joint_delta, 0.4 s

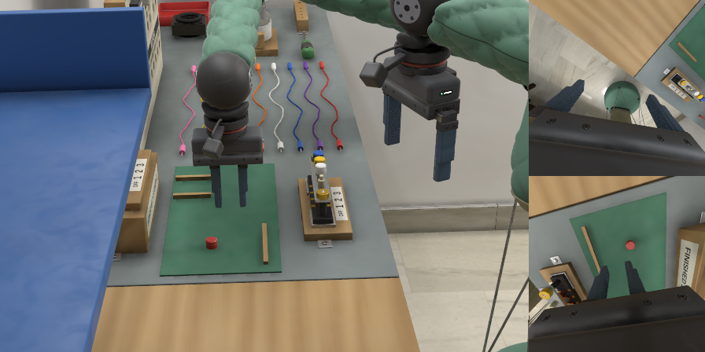R joints 112 33 -107 99 -73 82 -4, 782 -76 82, -1 0 -100, 92 -39 -1, 29. L joints 120 52 -92 115 -65 102 -115, 631 226 265, 0 0 -100, 0 -100 0, 110. Torso joints 458. Camera 1232 1108 790, -35 -81 -47, -91 41 -2

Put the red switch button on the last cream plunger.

R471479488453480479475500 L501500500501501500501500
